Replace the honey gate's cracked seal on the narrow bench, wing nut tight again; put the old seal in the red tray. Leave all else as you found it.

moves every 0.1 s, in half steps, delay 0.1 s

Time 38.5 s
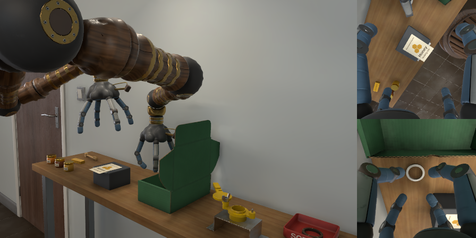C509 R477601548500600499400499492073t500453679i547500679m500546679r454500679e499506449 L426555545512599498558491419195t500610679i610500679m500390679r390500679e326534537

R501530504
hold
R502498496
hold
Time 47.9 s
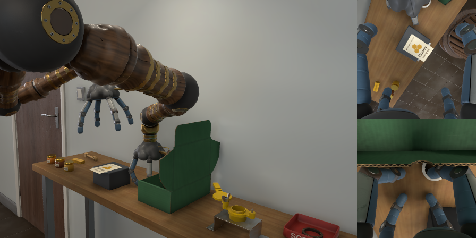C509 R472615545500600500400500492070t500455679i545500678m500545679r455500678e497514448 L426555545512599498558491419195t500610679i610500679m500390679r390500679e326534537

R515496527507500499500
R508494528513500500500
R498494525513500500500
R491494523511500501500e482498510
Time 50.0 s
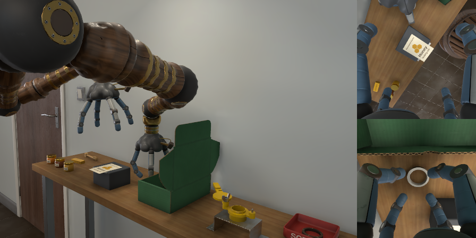C509 R473607547500600500400500493070t500455679i545500678m500545679r455500678e498509449 L426555545512599498558491419195t500610679i610500679m500390679r390500679e326534537

R499498496
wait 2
R498516491
R497532487
R498534488
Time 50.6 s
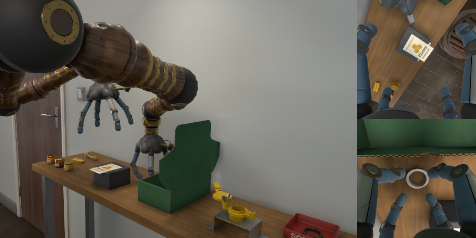C509 R472611546500600500400500493070t500455679i545500678m500545679r455500678e498511448 L426555545512599498558491419195t500610679i610500679m500390679r390500679e326534537

R500526494
R500512497
hold
R499498496
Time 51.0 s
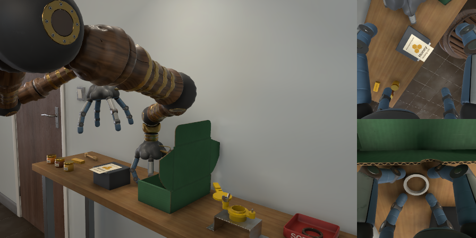C509 R473615545500600500400500493070t500455679i545500678m500545679r455500678e498514448 L426555545512599498558491419195t500610679i610500679m500390679r390500679e326534537

Rt500505500i496500500m500496500r504500500
hold
Rm500496500
Rt500505500i496500500m500496500r504500500
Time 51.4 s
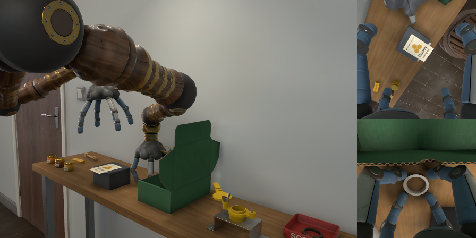C509 R473615545500600500400500493061t500460679i541500678m500541679r459500678e498514448 L426555545512599498558491419195t500610679i610500679m500390679r390500679e326534537

Ri496500500m500496500r504500500
Rt500505500m500496500r504500500
Rt500505500i496500500m500496500r504500500
Ri496500500m500496500r504500500
Rt500499500m500500501r504500500
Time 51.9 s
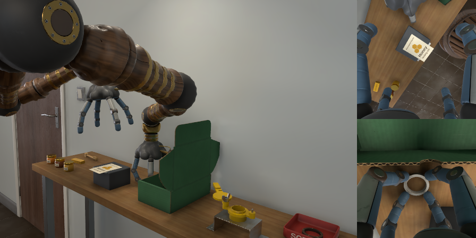C509 R473615545500600500400500493051t500466679i536500678m500537679r464500679e498514448 L426555545512599498558491419195t500610679i610500679m500390679r390500679e326534537

Rt500499500i496500500r499500500
Ri496500501
Rt500506498i493500498m500491497r508500497
Ri494500497m500490496
Rt500506498r510500497
Ri496500498m500494498r506500498
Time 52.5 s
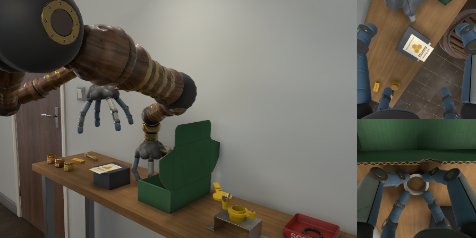C509 R472614545500600500400500493042t500469677i530500677m500531677r468500677e498514448 L426555545512599498558491419195t500610679i610500679m500390679r390500679e326534537

R500502497t500503499i496500498m500495498r506500498
Rt500503499i495500498m500494498r507500498
R500494497t500503499i493500497m500493497r508500497
R500482497t500503499i492501497m499492497r509500497e495488504
R500470497t500504498i491501496m499491496r510500496
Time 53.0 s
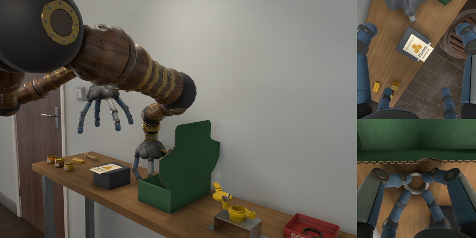C509 R473614545500600500400500493039t500471677i531499677m501530677r469500678e498512448 L426555545512599498558491419195t500610679i610500679m500390679r390500679e326534537

R499466496t500505498i490501496m500490496r511500495
R496474495t500506497i489501495m500489495r513500494
Rt500507497i487501495m500488495r514500494
R500496497t500508496i486501494m500487494r515500493
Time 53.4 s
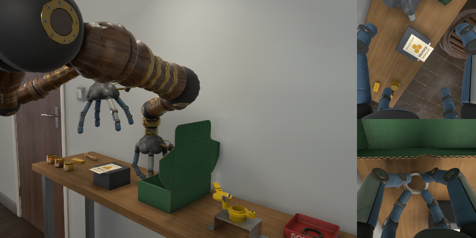C509 R472608545500600500400500493039t500471677i531499677m500530677r469500678e500510448 L426555545512599498558491419195t500610679i610500679m500390679r390500679e326534537

Ri485501493m500486493r516500492
Rt500509496i484501492m500484493r517500492
R499484496t500510495i483501491m500483492r518500491
R500462494t500511494i482501490m500482491r519501490
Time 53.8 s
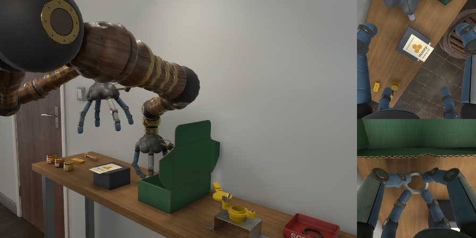C509 R473608545500600500400500493039t500471677i531499678m501530677r469499678e500509448 L426555545512599498558491419195t500610679i610500679m500390679r390500679e326534537

R502436493t500512494i481501490m499481490r520501490e511464501
R503412492i479501489r521501489e516452500
R505396490t500513493i478501489m500479489r523501488e520448493
R510390484t500514493i477501488m500478488r524501488e525446489
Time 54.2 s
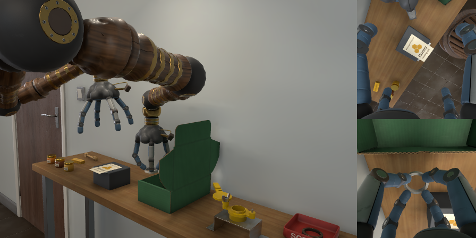C509 R473592544500600500400500493039t500471677i530499677m500530677r469499678e506499446 L426555545512599498558491419195t500610679i610500679m500390679r390500679e326534537

R515390477498500501500t500515492i476501487m500477487r525501487e526446488
R521390472e530442482
R525392465t500516491i474501486m499475486r527501485e533444477
R532394457498502501500t500517491i473501485m499474485r528501484e536444472
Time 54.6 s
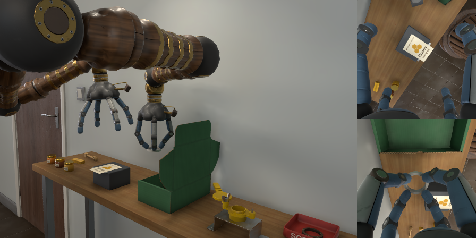C509 R477568540500600501400500493039t500471677i531499678m501530677r469499678e515485440 L426555545512599498558491419195t500610679i610500679m500390679r390500679e326533537

R537398450t500518490i472501484m499473484e541448462
R541404447i471501483m499472484r530501483e540452461
R547408441498502501500t500519489i470501482m499471483r531501482e542452454
R551416433t500520489i469501482m499470482r532501481e545456445
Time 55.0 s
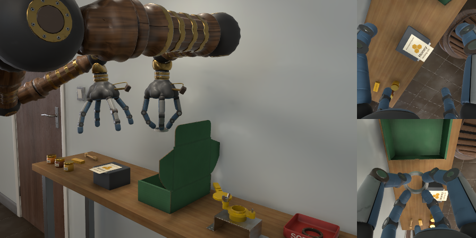C509 R486546529500600501400500494039t500471677i531499677m501530677r469499678e527473429 L426555545512599498558491419195t500610679i610500679m500390679r390500679e326534537

R555426426t500521488i468501481m499469481r533501480e549464437
R560440420497502500500i467501480m499468481r534501480e549470432
R565454413t500522487i466501479m499467479r535501478e550478426
R567468409498502501500e551484417
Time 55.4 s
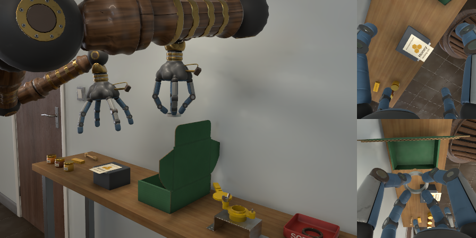C509 R499531513500600501400500495039t500471677i531499677m501530677r469499678e539465412 L426555545512599498558491419195t500610679i610500679m500390679r390500679e326534537

R570484406t500523486i464501477m499465478r536501477e549492413
R571496405t500524486m499464477r537501476e547500410
R569510405498502501500t500525485i463501476m499463476r538501475e543506408
R567524406i462501475m499463475r539501474e538516409
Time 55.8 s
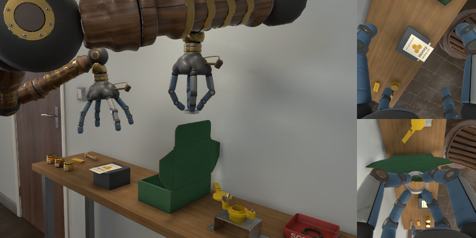C509 R514529493500600501400500496039t500471677i531499677m501530677r469499678e550464390 L426555545512599498558491419195t500610679i610500679m500390679r390500679e326534537

R567536412497502500500e534526413
R565550416e528532421
R559562421e523536422
R554570428500502500500e518538429
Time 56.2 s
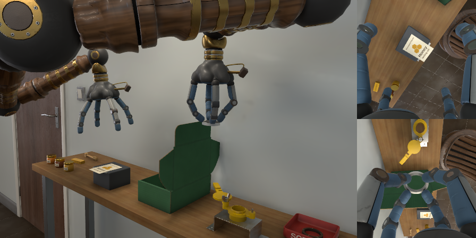C509 R529539474500600500400500497039t500471677i531499677m501530677r469499678e557470370 L426555545512599498558491419195t500610679i610500679m500390679r390500679e326534537

R551578433e515544435
R547584439500502500500e512550440
R541590447e508552451
R533592456e504548465
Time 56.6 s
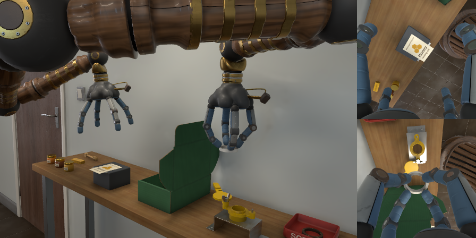C509 R540557460499600501400499499039t500471677i531499677m501530677r469499678e560480356 L426555545512599498558491419195t500610679i610500679m500390679r390500679e326534537

R524590466499502498500
R516584476
R510580487
R505582490e498546501
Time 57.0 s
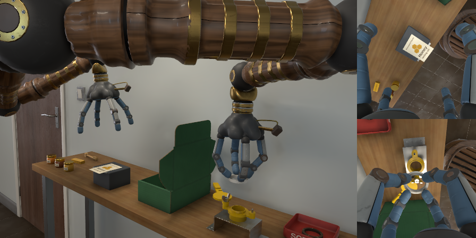C509 R546577454500600500400500499039t500471677i531499677m501530677r469499678e560492352 L426555545512599498558491419195t500610679i610500679m500390679r390500679e326534537

R500572494e498536504
R499554496e498528504
R499534496
R497512497
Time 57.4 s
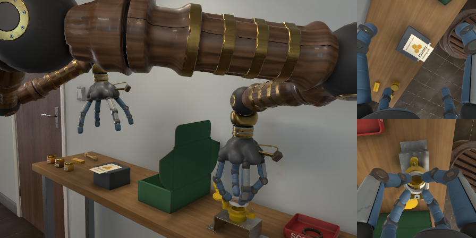C509 R546592453500600500400500499039t500471677i531499677m501530677r469499678e560498352 L426555545512599498558491419195t500610679i610500679m500390679r390500679e326534537

R499500498
hold
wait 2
R499500498
R499504498
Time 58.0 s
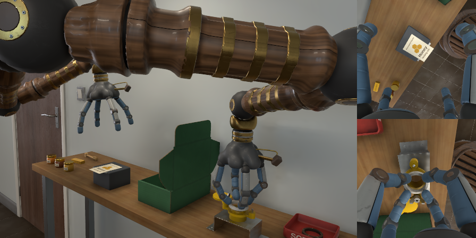C509 R546593453500600500400500500039t500471677i531499677m501530677r469499678e560498353 L426555545512599498558491419195t500610679i610500679m500390679r390500679e326534537

R499506498
R499506498
R499506496
R499510496
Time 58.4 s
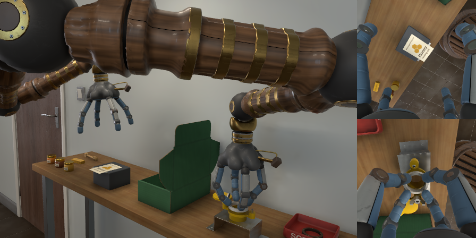C509 R546594454500600500400500500039t500471677i531499677m501530677r469499678e560499353 L426555545512599498558491419195t500610679i610500679m500390679r390500679e326534537

R499514496
R499518498
R499522498
R499528496
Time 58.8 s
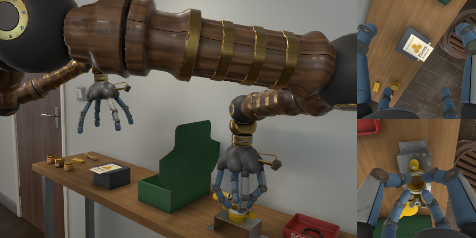C509 R546596454500600500400500500039t500471677i531499677m501530677r469500678e560501353 L426555545512599498558491419195t500610679i610500679m500390679r390500679e326534537

R499530496
hold
hold
hold
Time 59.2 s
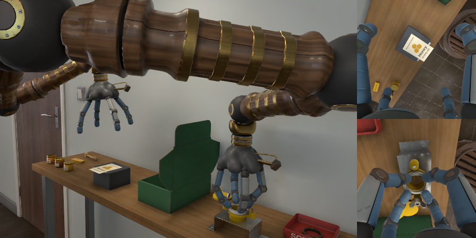C509 R546596454501600500400501499039t500471677i531499677m500530677r469500677e559501353 L426555545512599498558491419195t500610679i610500679m500390679r390500679e326534537

R499516496
R499504496
R499498496
R499494496
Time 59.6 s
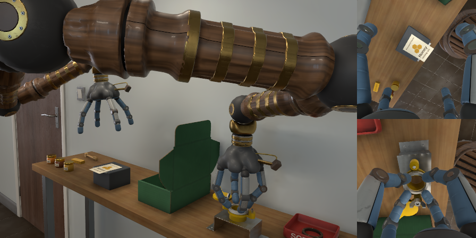C509 R546596454500600500400500499039t500471677i531499678m500530677r469500677e560501353 L427556545512599498558491419195t500610679i610500679m500390679r390500679e326534537

hold
hold
R497494497
hold
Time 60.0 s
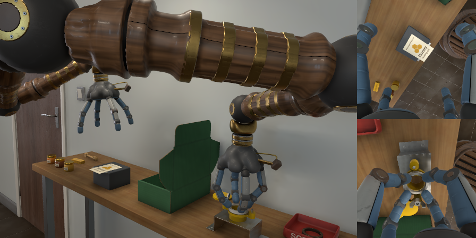C509 R546595454500600500400500500039t500471677i531499678m500530677r469500677e560501353 L426555545512599498558491419195t500610679i610500679m500390679r390500679e326534537

Rm500463476r538500475
Rt500518490i471501483m500472484r529500483
Rt500504497i490501495m500491495r510500495
Rt500493501i504501501m500505501r496500501
Rt500491502i507502502m500508502r494500502
Rt500490503i508502502m500509503r493500502
Rt500495501i506501501m500507501r494500501
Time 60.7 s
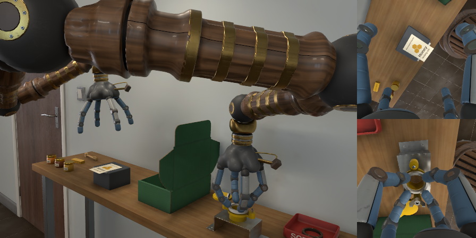C509 R546595454500600500400500500050t500465678i534500678m500534678r466500678e560500353 L426555545512599498558491419195t500610679i610500679m500390679r390500679e326534537

Rt500498500i503500500
hold
hold
R500494497
R500474497e501484502
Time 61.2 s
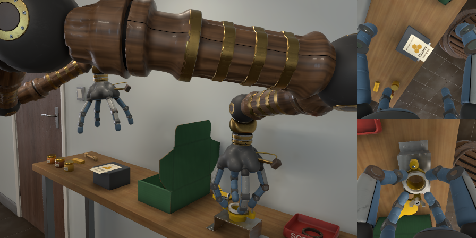C509 R546595454500600500400500500058t500461679i539500679m500539679r461500679e560500353 L426555545512599498558491419195t500610679i610500679m500390679r390500679e326534537

R498452501501496502500t500502500i498500500m500498500r502500500e503470503
R492448525500484500500t500502499i496500498m500497499r504500498e502468527
R486458554500468500500t500502500i498500500m500499500r502500500e498482559
R481474582500452500500t500502499i496500499m500497499r504500499e493490590
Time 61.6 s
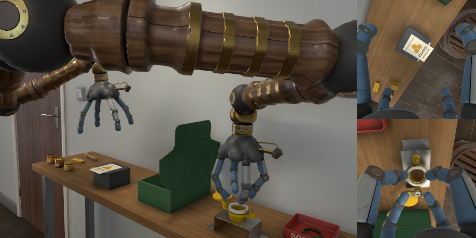C509 R545586458500600500400500490054t500463678i536500678m500537678r464500678e560494358 L426555545512599498558491419195t500610679i610500679m500390679r390500679e326534537

R477492599500440500500t500506498i492500497m500492497r508500497e487498605
R475500606502434499500t500501500i499500500m500499500r501500500e482504608
R476500602502434499500t500498501i503500501m500502501r497500501e475508606
R479506583502446499500e475512585
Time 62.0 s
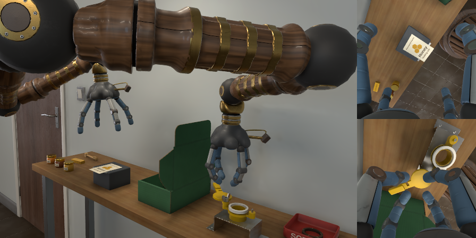C509 R540584480500600499415499447047t500466677i532500677m500533677r468500677e556494382 L426556545512599498558491419195t500610679i610500679m500390679r390500679e326534537

R483520560503462500500e478518564
R490536532503480500500m500501501e484526540
R498544510
R500548497
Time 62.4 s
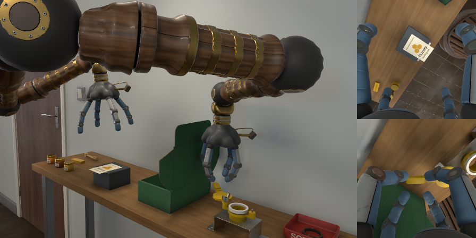C509 R537590492499600499431499427054t500463678i536500678m500537679r464500678e552499391 L426555545512599498558491419195t500610679i610500679m500390679r390500679e326534537

R502540496502500499500t500502500i498500500m500497500r502500500
R500522497t500504500i496500500m500495500r504500500
R497506497m500495500
Rt500504500i496500500m500495500r504500500
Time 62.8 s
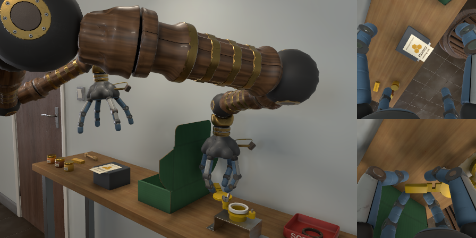C509 R537597492500600500431500427048t500466678i534500679m500534679r466500679e551502391 L426555545512599498558491419195t500610679i610500679m500390679r390500679e326534537

Rt500504500i496500500m500495499r504500500
Rt500504500i496500500m500495499r504500500
Rt500504500i496500500m500495500r504500500
Rt500504500i496500500m500496500r504500500
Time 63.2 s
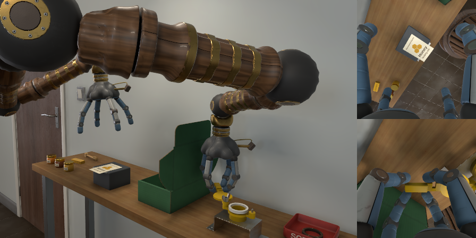C509 R537597492500600500431500427038t500471678i530500679m500528678r470500679e552502391 L426555545512599498558491419195t500610679i610500679m500390679r390500679e326534537

Rt500504500i496500500m500496500r504500500
Rt500504500i495500500m500499500r505500500
Rt500499500i495500500r505500500
Ri495500500r499500500
